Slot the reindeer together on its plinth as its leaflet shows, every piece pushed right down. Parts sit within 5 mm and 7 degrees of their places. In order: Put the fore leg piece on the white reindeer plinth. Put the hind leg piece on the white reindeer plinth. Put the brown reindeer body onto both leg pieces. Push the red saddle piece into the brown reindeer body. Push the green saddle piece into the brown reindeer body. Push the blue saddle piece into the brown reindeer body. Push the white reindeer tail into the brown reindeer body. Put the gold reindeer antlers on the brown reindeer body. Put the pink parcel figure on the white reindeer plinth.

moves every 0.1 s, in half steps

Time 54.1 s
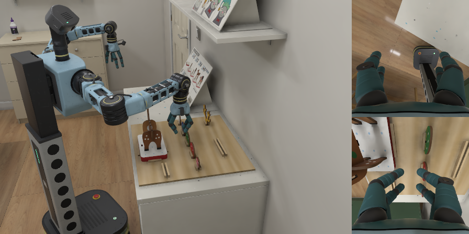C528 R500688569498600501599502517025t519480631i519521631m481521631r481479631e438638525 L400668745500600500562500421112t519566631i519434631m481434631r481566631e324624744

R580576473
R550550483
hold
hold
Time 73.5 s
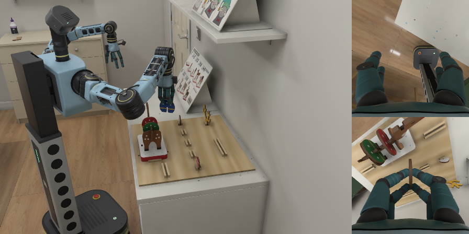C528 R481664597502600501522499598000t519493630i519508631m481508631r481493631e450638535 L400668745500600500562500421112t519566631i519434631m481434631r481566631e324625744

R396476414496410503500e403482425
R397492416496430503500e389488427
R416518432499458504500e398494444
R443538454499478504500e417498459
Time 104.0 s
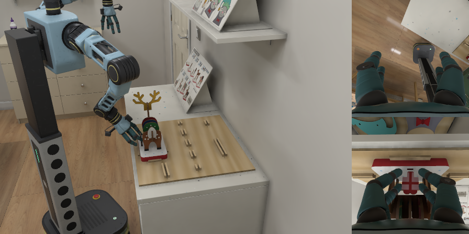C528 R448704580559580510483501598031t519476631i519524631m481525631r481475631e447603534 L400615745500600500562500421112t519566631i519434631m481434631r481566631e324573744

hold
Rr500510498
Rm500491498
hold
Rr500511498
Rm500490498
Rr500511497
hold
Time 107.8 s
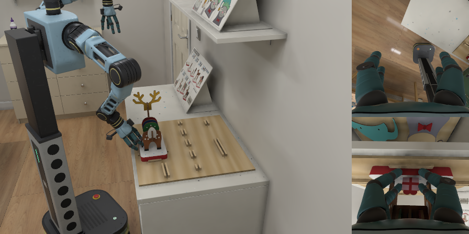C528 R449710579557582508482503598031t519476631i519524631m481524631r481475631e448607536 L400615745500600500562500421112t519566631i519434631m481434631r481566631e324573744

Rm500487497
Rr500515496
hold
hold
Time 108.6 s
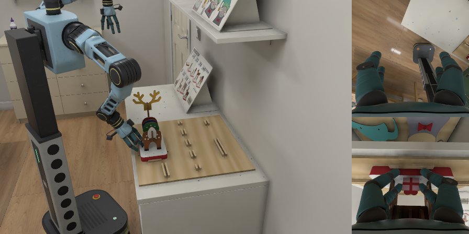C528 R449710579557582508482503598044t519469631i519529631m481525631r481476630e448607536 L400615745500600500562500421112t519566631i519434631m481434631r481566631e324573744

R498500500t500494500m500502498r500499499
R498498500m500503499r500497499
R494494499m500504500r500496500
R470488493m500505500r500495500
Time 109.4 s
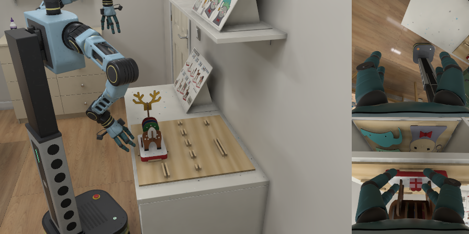C528 R439705572557582508482503598051t519466631i519533631m481534631r481467631e446605534 L400615745500600500562500421112t519566631i519434631m481434631r481566631e324573744

R489464374
R507466362
R513466361
R512470380
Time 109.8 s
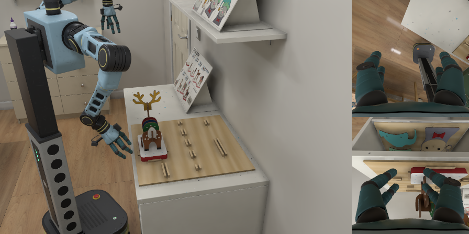C528 R439699550557582509481503598051t519466631i519533631m481534631r481466631e442590528 L400615745500600500562500421112t519566631i519434631m481434631r481566631e324573744

R509476405
R505486440
hold
hold
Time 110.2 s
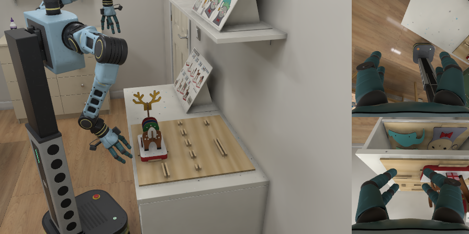C528 R440697540557582509481503598051t519466631i519533631m481534631r481466631e440583527 L400615745500600500562500421112t519566631i519434631m481434631r481566631e324572744

hold
hold
hold
hold
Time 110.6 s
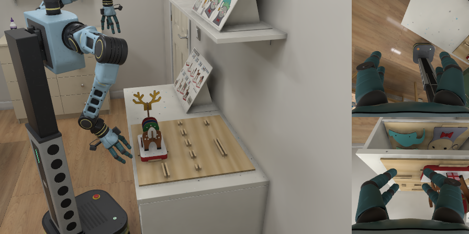C528 R441697540557582508481503598051t519466631i519533631m481534631r481466631e440583527 L400615745500600500562500421112t519566631i519434631m481434631r481566631e324573744

hold
hold
hold
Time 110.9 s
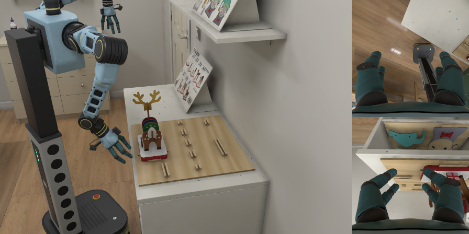C528 R441697540557582508481503598051t519466631i519533631m481534631r481466631e440583527 L400615745500600500562500421112t519566631i519434631m481434631r481566631e324572744

hold
hold
R498498498
done
